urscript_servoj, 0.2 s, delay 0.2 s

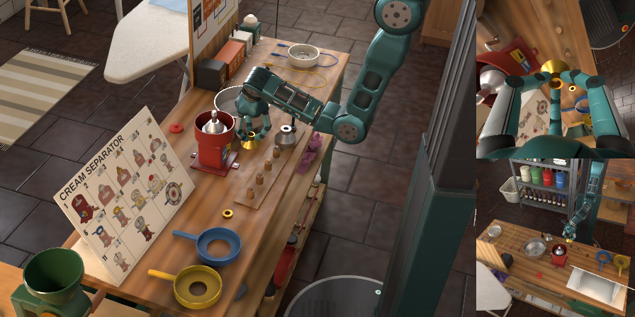R joints 18 5 104 -32 -84 -129, 406 -168 179, 0 0 -100, -30 96 0, 18, tips 0 -17 151, 15 9 151, -15 9 151. Torso joints 844. Base. Camera 309 1237 1290, 7 -76 -65, -99 -11 1
servoj([0.3154, 0.0812, 1.8083, -0.5578, -1.4585, -2.2481])
rq_move(223)
set_thumb([0.000, -0.017, 0.151])
set_index([0.015, 0.009, 0.151])
set_middle([-0.015, 0.009, 0.151])
set_torso([0.844])
set_base([0.000, 0.000, 0.0000])

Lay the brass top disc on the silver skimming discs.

servoj([0.3617, 0.3526, 1.6527, -0.5337, -1.5379, -2.3468])
rq_move(249)
set_thumb([0.000, -0.009, 0.147])
set_index([0.003, 0.002, 0.145])
set_middle([-0.003, 0.003, 0.145])
set_base([0.000, 0.000, -0.0001])
